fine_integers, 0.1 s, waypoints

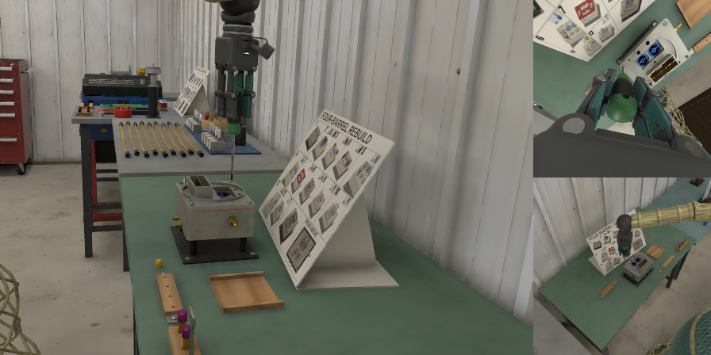R 691 196 272, 0 -1 -100, -52 -86 1, 31. Base. Camera 1010 -857 413, -21 94 -26, 97 24 6
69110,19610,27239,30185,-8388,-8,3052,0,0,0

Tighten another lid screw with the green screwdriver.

68896,19336,27248,30890,5390,-97,0,5,2,0
